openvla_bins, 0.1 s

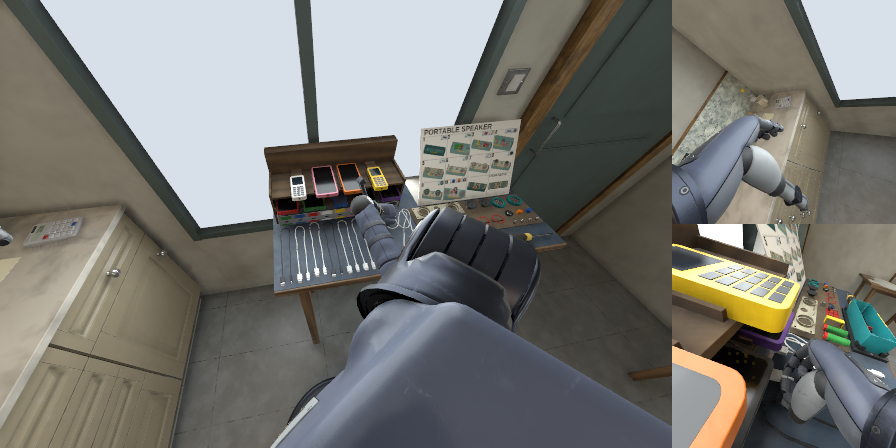R 178 -28 920, -2 28 96, 99 -14 7, 0, tips 17 41 104, 20 51 105, 7 44 66, -9 40 58, -21 40 53. L -479 -11 319, 0 65 76, 79 46 -39, 96, tips 15 12 123, 21 -106 124, 4 -106 125, -13 -107 122, -28 -104 102. Base. Head -53 50. Camera 691, 0 -65 -76

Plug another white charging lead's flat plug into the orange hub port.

128 128 128 128 128 128 0 128 128 128 128 128 128 128 128 128 128 128 128 128 128 128 128 128 128 128 128 128 255 128 128 128 128 128 128 128 128 128 128 128 128 128 128 128 128 128 128 128 128
